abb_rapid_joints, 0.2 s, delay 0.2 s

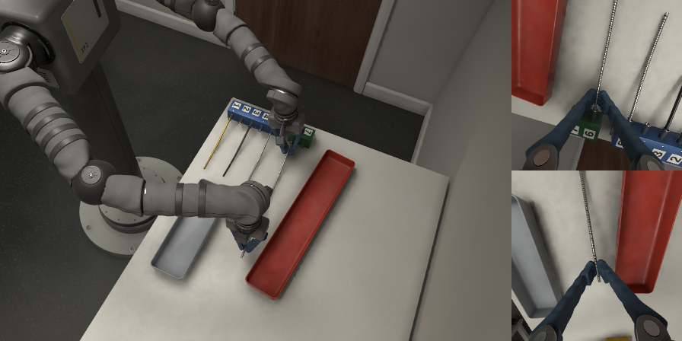R joints 77 37 -79 54 -133 105 -101, 670 -377 878, 0 0 -100, 100 -9 0, 3. L joints 78 -7 -86 32 -133 91 -82, 703 -25 854, 15 -1 -99, -98 10 -15, 5. Camera 782 -810 1998, -12 51 -85, 96 27 3
T_ROB_R: MoveAbsJ [77.3,37.5,-79.4,54.2,-132.6,104.5,-101.3], vmax, fine, tool0;
T_ROB_R: g_MoveTo 2.9;
T_ROB_L: MoveAbsJ [78.4,-7.3,-85.6,31.9,-133.0,91.1,-82.4], vmax, fine, tool0;
T_ROB_L: g_MoveTo 5.0;

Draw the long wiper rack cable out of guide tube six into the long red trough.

T_ROB_R: MoveAbsJ [78.3,38.7,-79.8,53.8,-132.2,105.2,-103.3], vmax, fine, tool0;
T_ROB_R: g_MoveTo 0.0;
T_ROB_L: MoveAbsJ [78.3,-8.4,-85.8,32.7,-133.8,89.9,-79.7], vmax, fine, tool0;
T_ROB_L: g_MoveTo 0.2;
